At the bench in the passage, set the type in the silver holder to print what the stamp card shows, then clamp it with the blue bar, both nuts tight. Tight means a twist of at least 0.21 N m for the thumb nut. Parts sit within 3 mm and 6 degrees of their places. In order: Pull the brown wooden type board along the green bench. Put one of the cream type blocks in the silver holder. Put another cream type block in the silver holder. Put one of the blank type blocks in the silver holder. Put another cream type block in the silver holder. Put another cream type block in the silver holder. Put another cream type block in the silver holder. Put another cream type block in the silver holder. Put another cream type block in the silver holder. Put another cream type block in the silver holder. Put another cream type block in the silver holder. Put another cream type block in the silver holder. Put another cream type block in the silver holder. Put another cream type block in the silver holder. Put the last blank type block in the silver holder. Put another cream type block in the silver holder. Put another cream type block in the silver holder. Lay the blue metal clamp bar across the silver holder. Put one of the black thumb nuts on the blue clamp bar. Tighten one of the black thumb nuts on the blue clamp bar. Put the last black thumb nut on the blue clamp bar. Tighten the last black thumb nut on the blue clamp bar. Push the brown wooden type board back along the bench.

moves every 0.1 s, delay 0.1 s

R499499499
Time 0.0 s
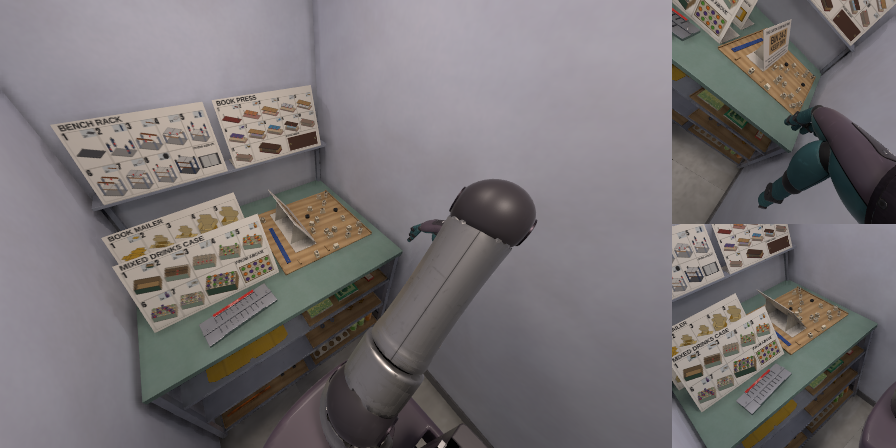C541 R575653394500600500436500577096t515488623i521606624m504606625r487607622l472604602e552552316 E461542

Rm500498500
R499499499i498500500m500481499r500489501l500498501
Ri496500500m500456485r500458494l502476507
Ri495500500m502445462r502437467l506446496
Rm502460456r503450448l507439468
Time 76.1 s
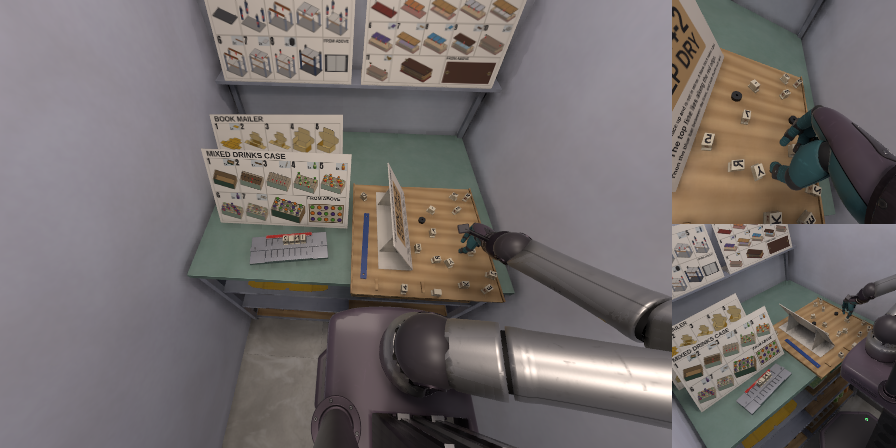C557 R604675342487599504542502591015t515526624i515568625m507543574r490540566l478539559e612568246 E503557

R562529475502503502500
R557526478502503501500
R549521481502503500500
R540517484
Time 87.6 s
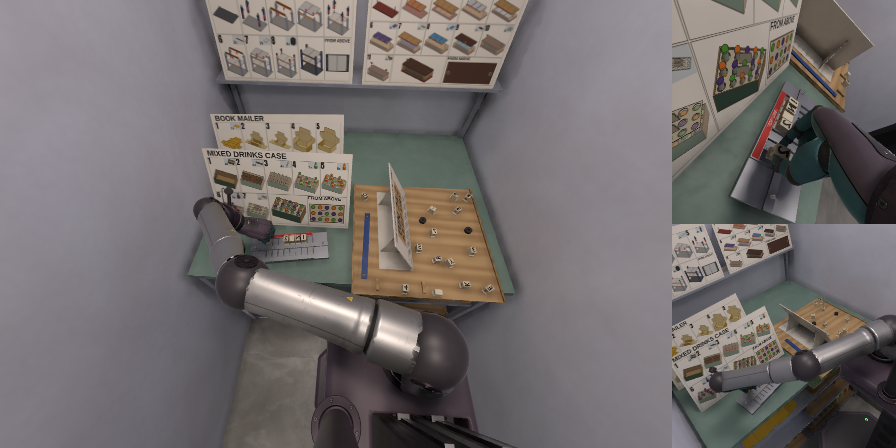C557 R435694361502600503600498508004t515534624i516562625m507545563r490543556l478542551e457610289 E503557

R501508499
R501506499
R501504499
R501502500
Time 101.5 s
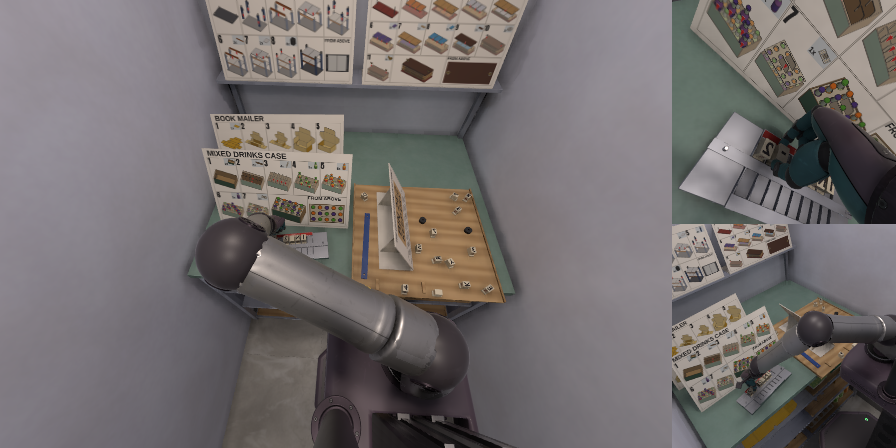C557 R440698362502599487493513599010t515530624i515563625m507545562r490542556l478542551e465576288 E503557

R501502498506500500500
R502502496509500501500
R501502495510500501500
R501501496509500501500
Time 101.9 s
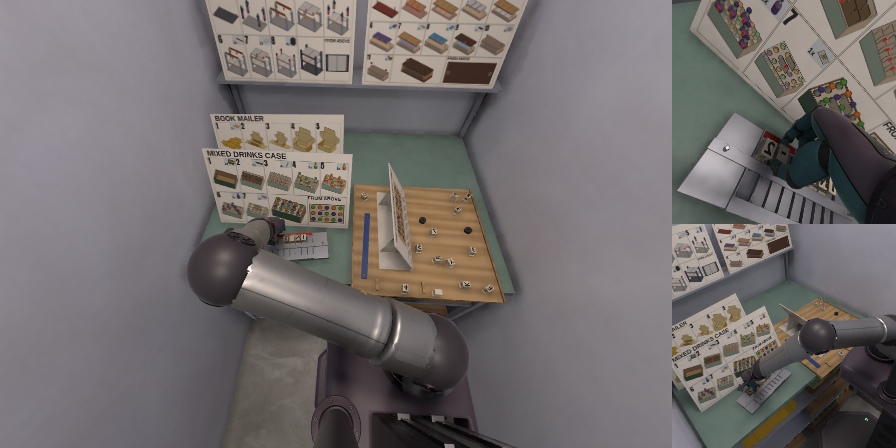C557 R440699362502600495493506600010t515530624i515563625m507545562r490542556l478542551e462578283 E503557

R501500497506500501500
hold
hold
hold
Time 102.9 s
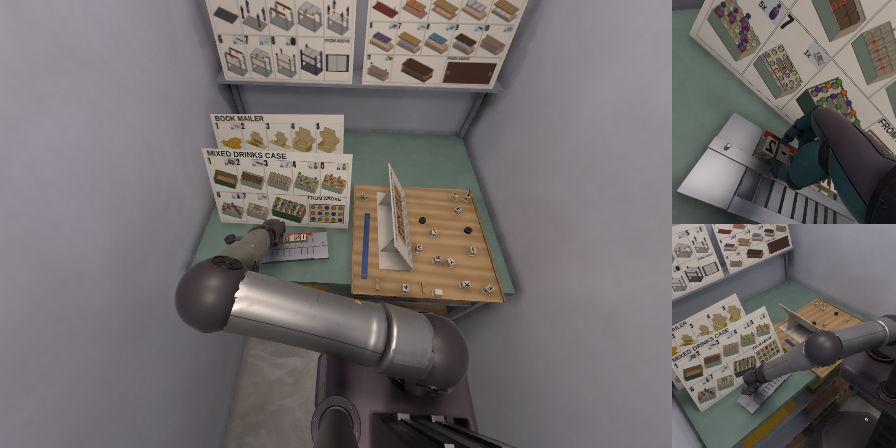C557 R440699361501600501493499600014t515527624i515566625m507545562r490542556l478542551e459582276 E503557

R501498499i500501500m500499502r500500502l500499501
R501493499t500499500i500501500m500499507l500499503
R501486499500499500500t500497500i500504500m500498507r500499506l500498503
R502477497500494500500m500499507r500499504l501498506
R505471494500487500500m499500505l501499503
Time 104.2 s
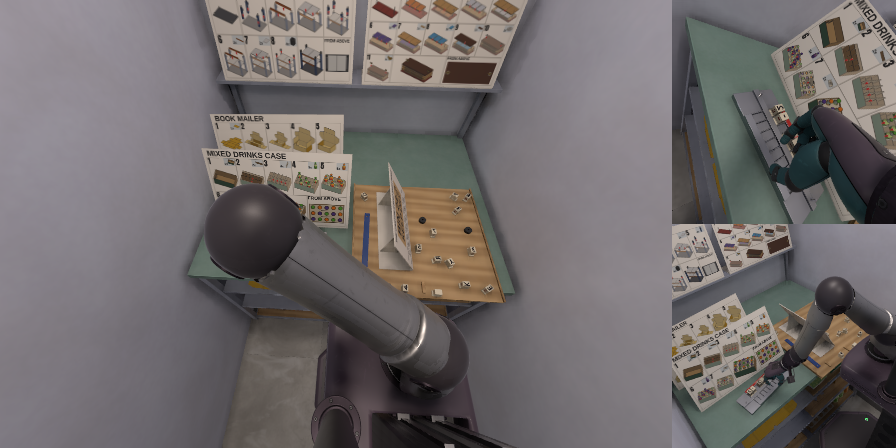C557 R460686337500600505431496572018t515524624i515571625m506543574r490541565l479539559e480553284 E503557

R560506448500466500500e505509528
R563506452500465500500e502517535
R566505458500464500500e503524545
R569505463500463500500e506530553
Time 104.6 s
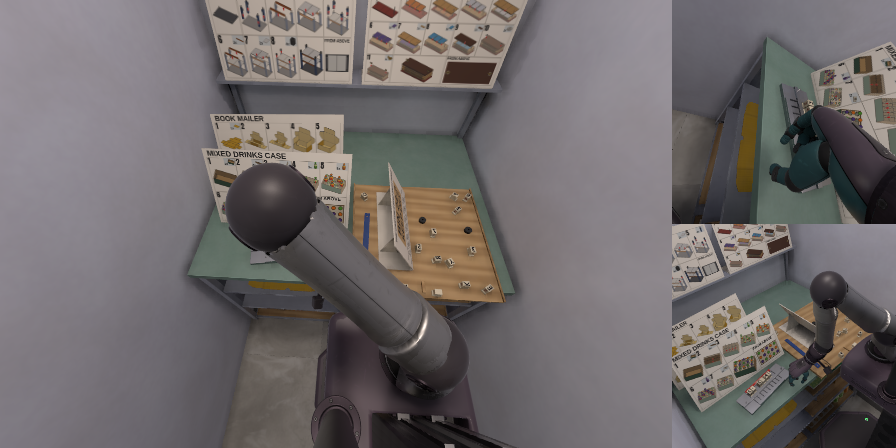C557 R480687319498600507408495538018t515524624i515571625m506543574r490541566l479539559e482555293 E503557

R571504471500462500500e511534557
R572503477499461500500e515535555
R572502485499460499500e517534548
R573501490499459498500e518531541
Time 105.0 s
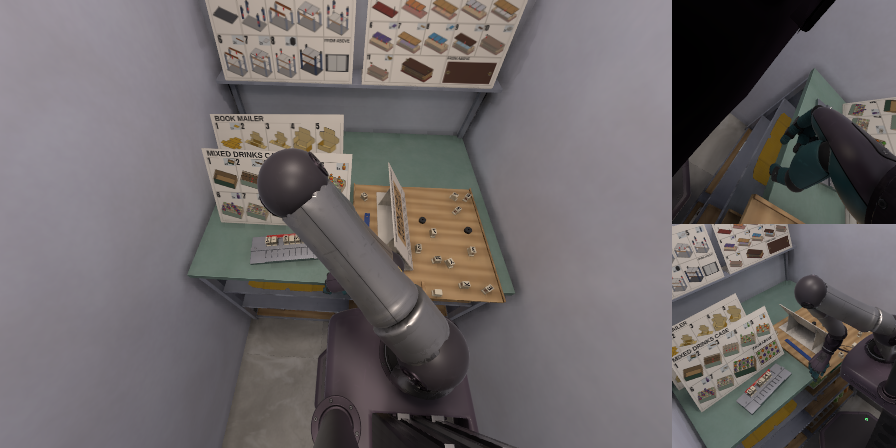C557 R503688308495600506400495493018t515524624i515571625m506543574r490541566l479539559e485565311 E503557

R572500495500459498500e517529534
R572498499500458498500e515526528
R570498503500458498500e512524523
R569497506500457498500e511521519
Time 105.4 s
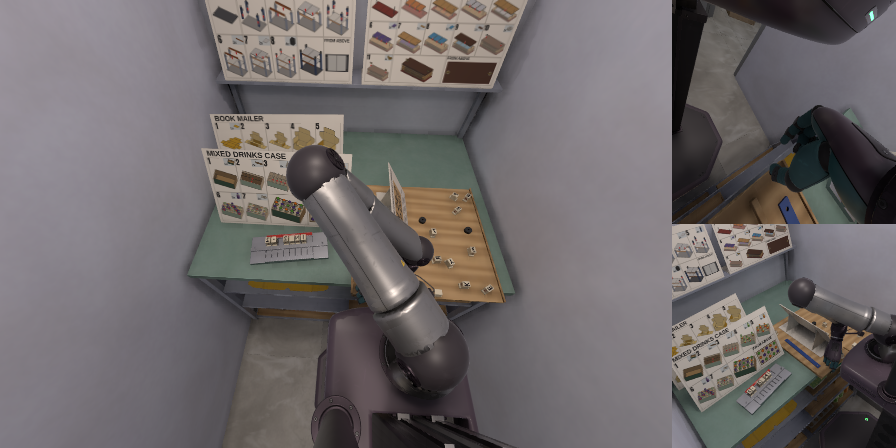C557 R527688305493600504416496447018t515524624i515571625m506543574r490541566l479539559e492575324 E503557

R567496508500457498500e508519515
R565495510501457497500e505516510
R563495511501457497500e501513507
R561494512501456497500e500511505
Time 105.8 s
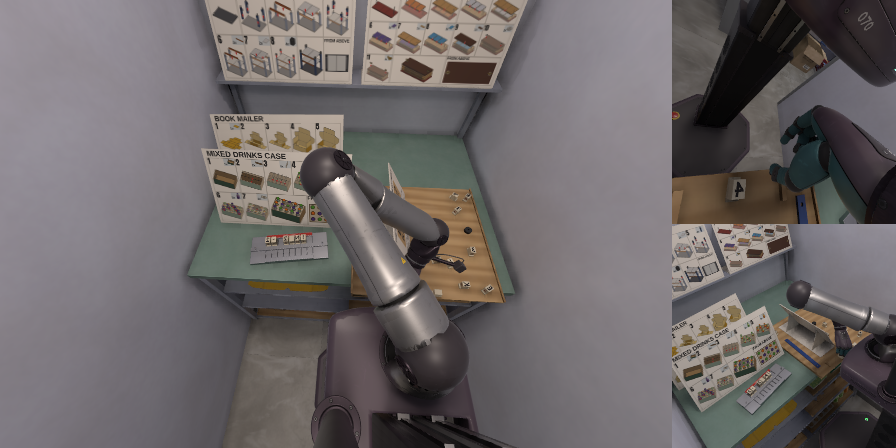C557 R550687308492600501453497412018t515524624i515571625m506543574r490541566l479539559e495581330 E503557

R558493512501456497500e499509503
R555492512501456498500
R553492512501456498500
R551492511501456497500
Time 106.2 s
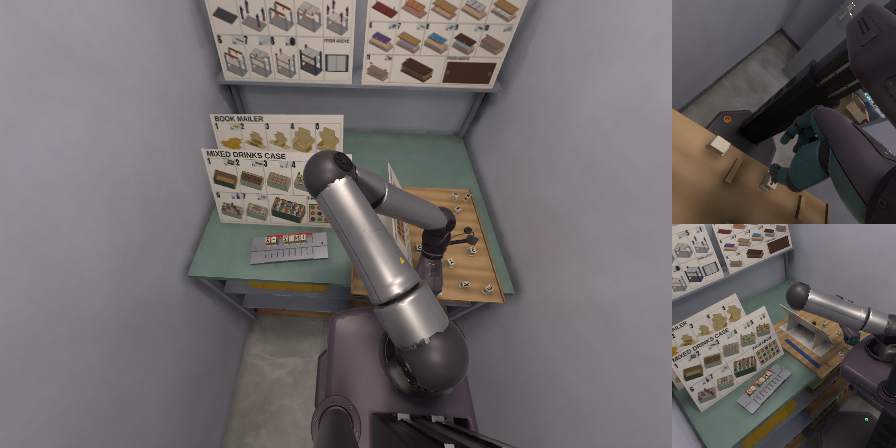C557 R569684312494600499503499400018t515524624i515571625m506543574r490541566l479539559e496584332 E503557

R549493511502456497500
R546493510502456497500
R545493510502455498500
R543494509502455497500
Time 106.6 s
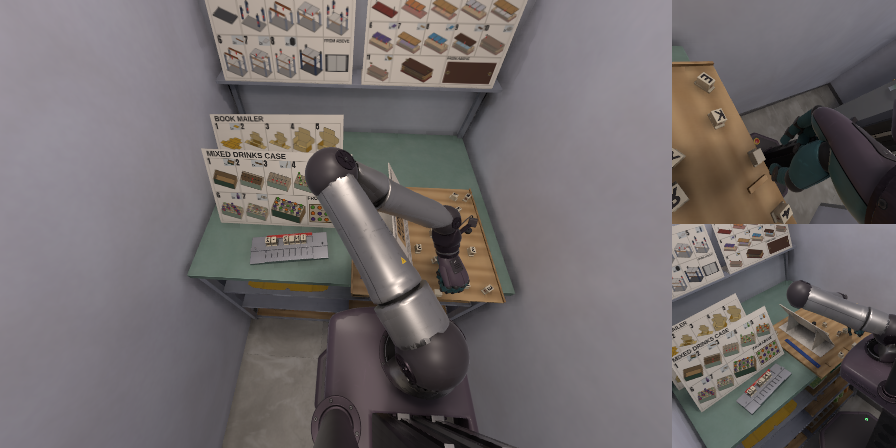C557 R586682315496600498553501415018t515524624i515571625m506543574r490541566l479539559e497582332 E503557

R542497508502456498500e530473502
R540500507502457498500e547466502
R537505506502460498500
R532509505502464497500
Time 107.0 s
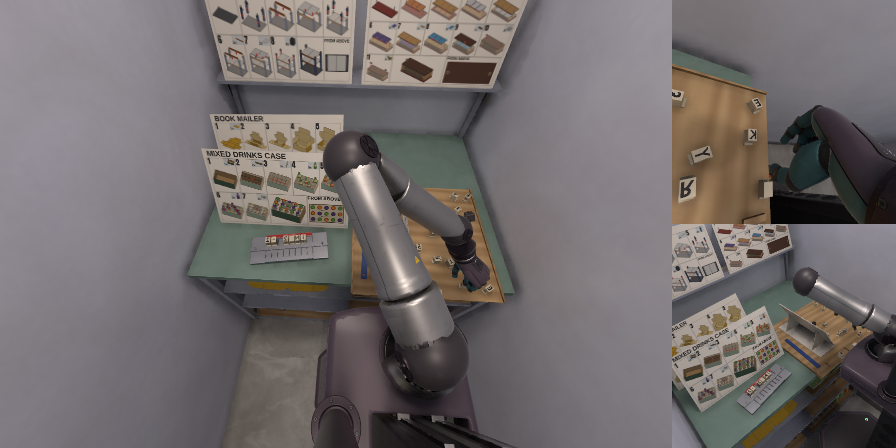C557 R600681318497600498588502453018t515524624i515571625m506543574r490541566l479539559e508572332 E503557

R526516504502472497500
R519520504502479498500
R511520504502487499500
R505515502
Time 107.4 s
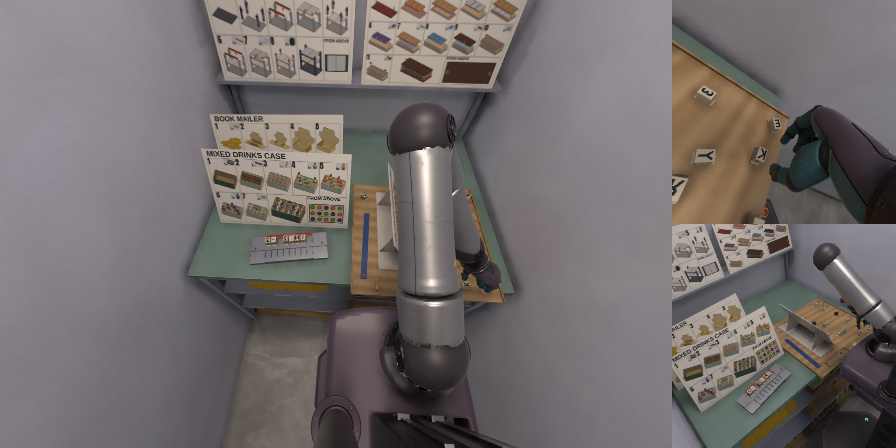C557 R608686319499600498599501489018t515524624i515571625m506543574r490541566l479539559e535560331 E503557

R502509501
hold
hold
hold
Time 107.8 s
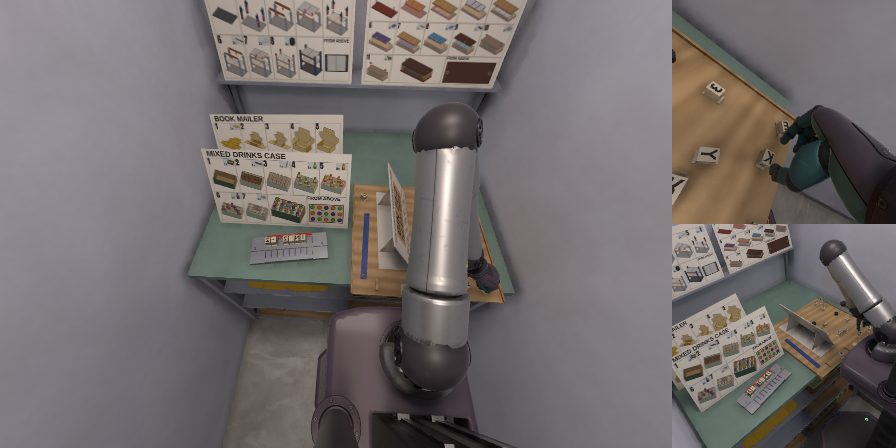C557 R610690320499600499600500494018t515524624i515571625m506543574r490541566l479539559e543561332 E503557

R500507500501499500500
R499516500501497499500
R499522500
R499523499500498500500
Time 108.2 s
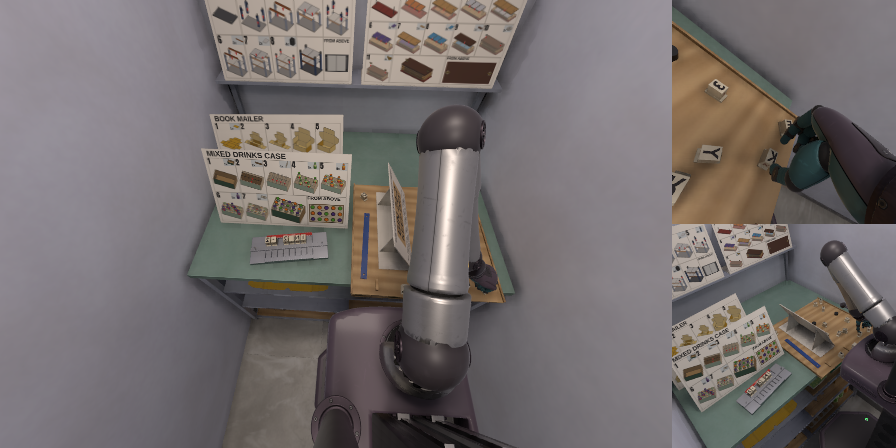C557 R610694321500600500600500496018t515524624i515571625m506543574r490541566l479539559e545563333 E503557

R500518499500499500500
R500513499
R500507499
R500503499
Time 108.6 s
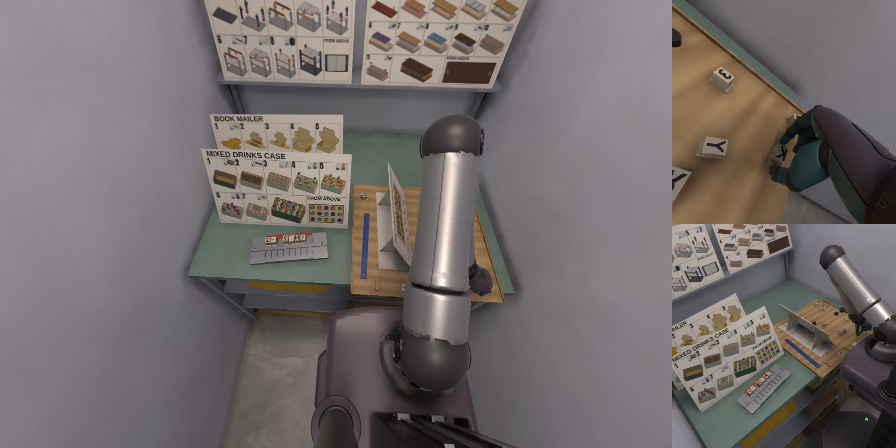C557 R610700321500600500600500498018t515524624i515571625m506543574r490541566l479539559e549569336 E503557

hold
hold
Rt500504500i499496500
Rt501500500i500498500
R500500499t501506499i501494499m500500499r500500499l500500499
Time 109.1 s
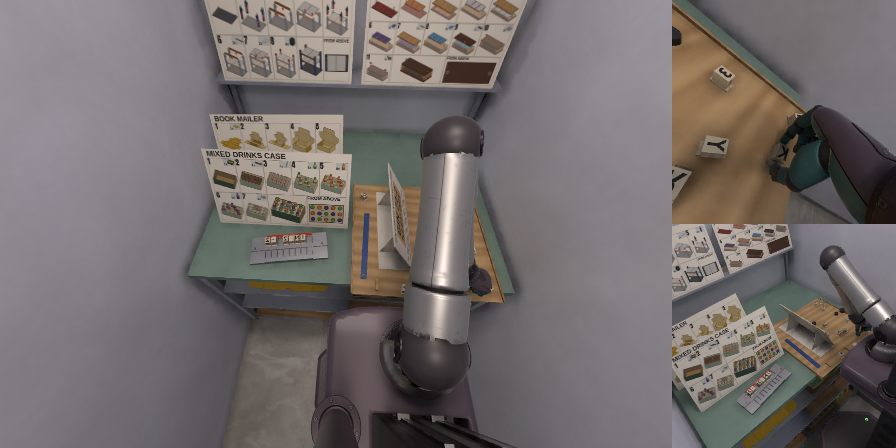C557 R610700320500600500600500498017t515524624i515570625m506543574r490541566l479539559e549570337 E503557

Rt500503500i500496500m500501500r500499500l500500501
Rt500502501
Rt499498501i499498501r500500501
Rt500503499i500497499l500500499
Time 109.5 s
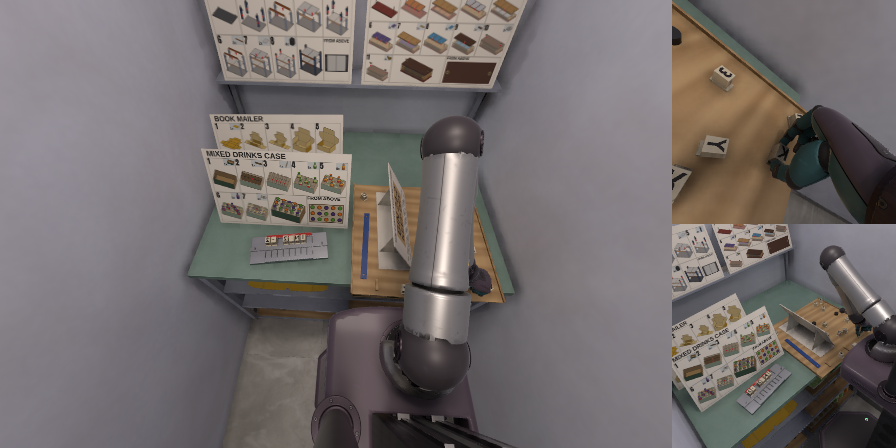C557 R610700320500600500600500498012t515528624i515566625m506544574r490540566l479539560e549570337 E503557

Rt501513497i502488497m500500497r500500498l500500497
Rt502520494i503482494r500500497
Rm500500497l501500497
R500499499t501517495m500500497r500500497
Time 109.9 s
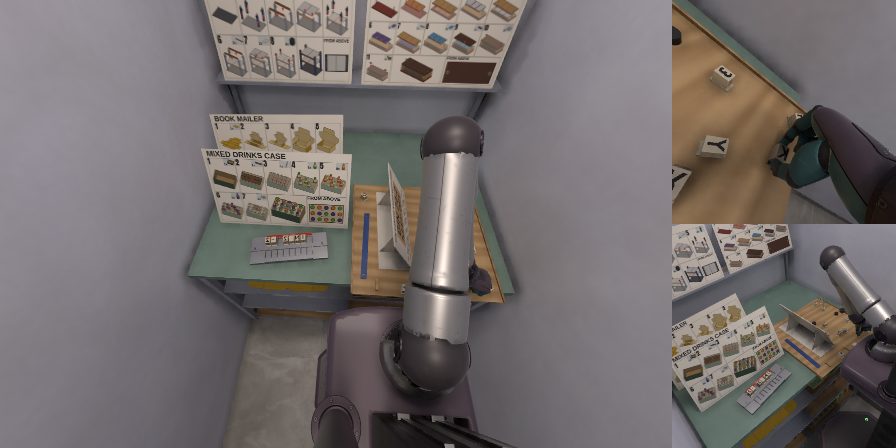C557 R610700320500600500600500498009t515530624i515563625m506544572r490540564l479539557e549570337 E503557

R500495499i503483494m500500497r500500497l501501498
R500491499m500500497r500500497l500500498
R500484499
R500478499t502517495m500500497r500500497l500500498
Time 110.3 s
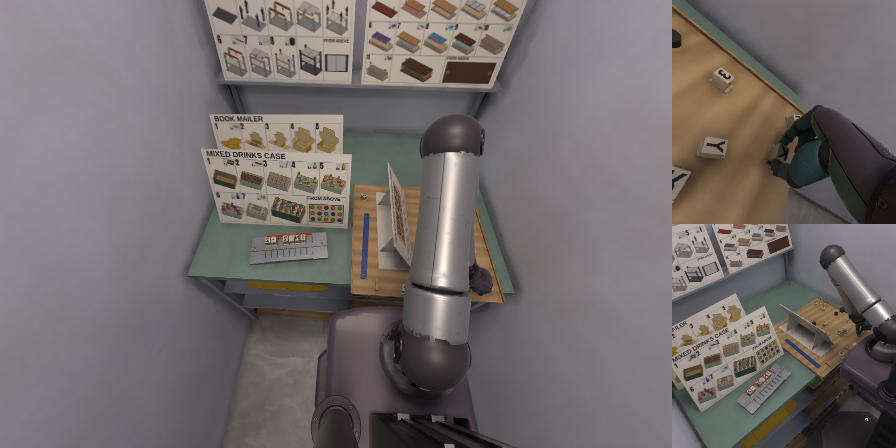C557 R610699320500600500600500498009t515530624i516563625m506544568r491540560l479540555e549569336 E503557

R500476499
R500478499
R500486499m500500497r499501498l500501498
hold
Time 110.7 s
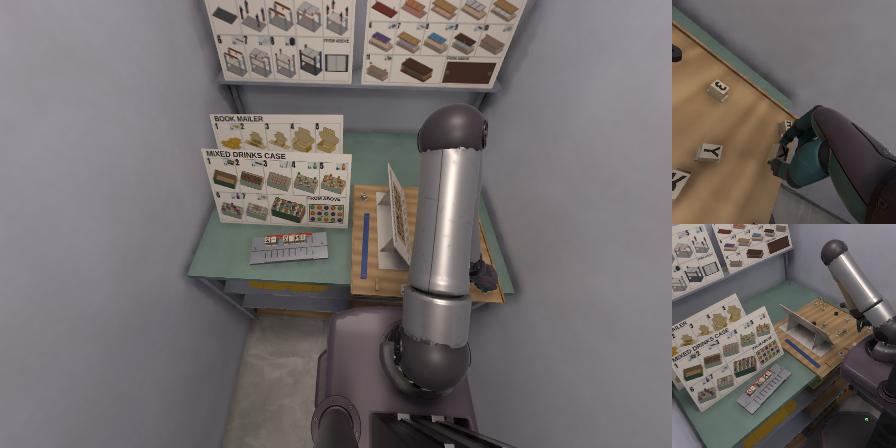C557 R610691321500600500600500498009t515530624i516563625m506544565r491540558l479540553e545562332 E503557

R500498499
Rm500501499r500502499l500501499
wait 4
R500500499
hold
hold
R499499499500503500500
R498498498500507500500t503517495r500501500
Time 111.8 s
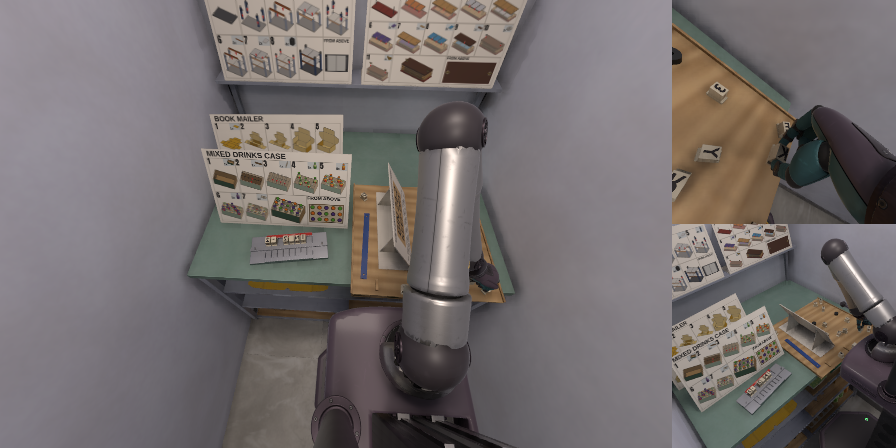C557 R610690320500600500600500498010t515530624i516563625m506545563r490542556l478542551e544560331 E503557

R493495497500515500500
R486491495500522500500
R474486492501527500500
R463481490502530500500e400535496
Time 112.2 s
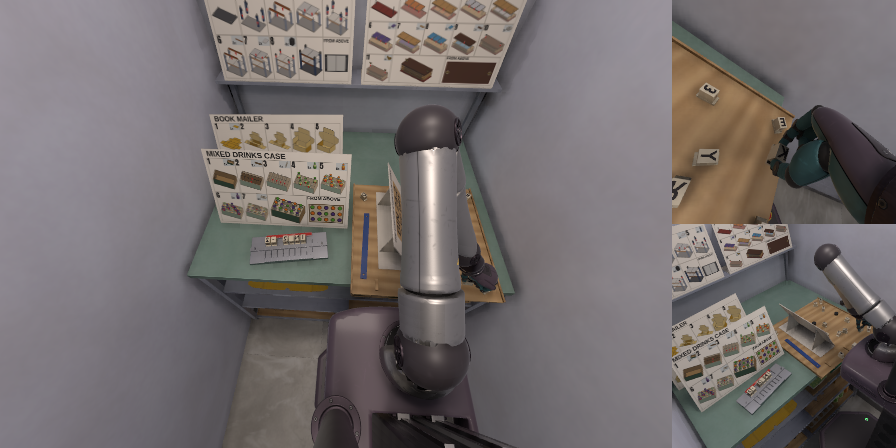C557 R607689319500600500598500482010t516530624i516563625m506545563r490543556l478542551e532564334 E503557

R453478488502534500500e395538483
R444476487502537500500
R438477487501539500500
R435479487501540500500
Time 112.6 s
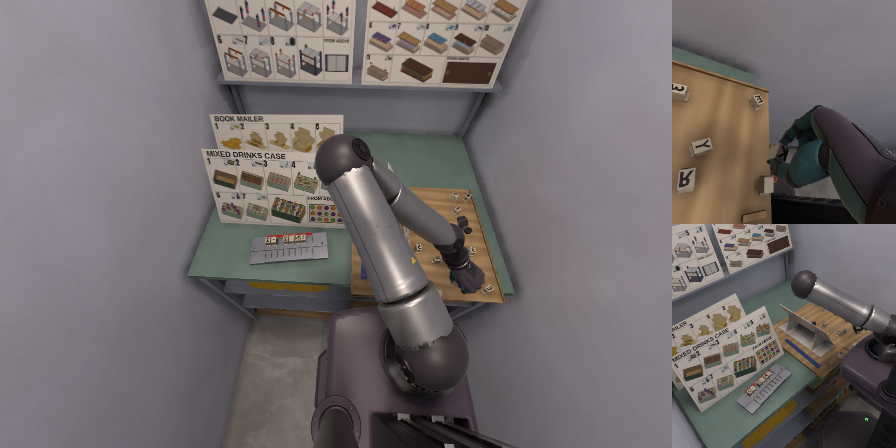C557 R593682316500600502584501446010t516530624i516563625m506545563r490543556l478542551e498576329 E503557

R435484489500540500500
R436488491500541500500
R438492494499542500500
R440496496499542500500
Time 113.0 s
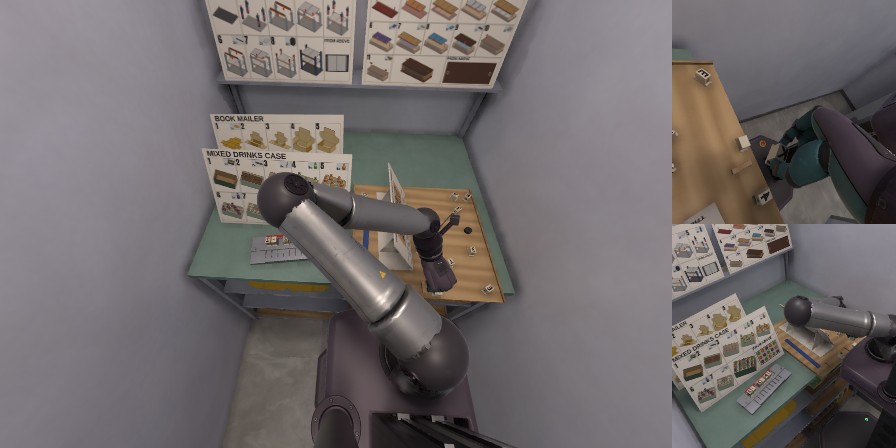C557 R570676312503600504549502413010t516530624i516563625m506545563r490543556l478542551e477582314 E503557

R443499498499542501500
R444501500499542501500
R446502502499543501500
R447503504499543501500
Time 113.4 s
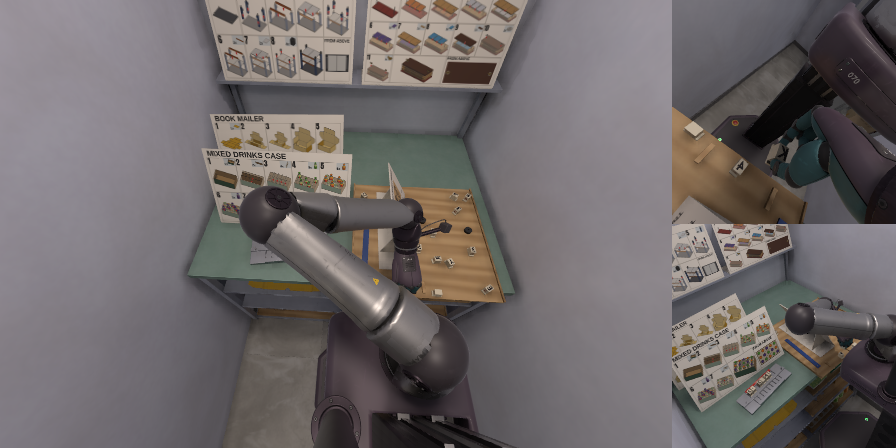C557 R549675312505600501501501400010t516530624i516563625m506545563r490543556l478542551e472582308 E503557

R448504506499543501500
R449505508499543502500
R451506510499543502500
R452506511499543502500
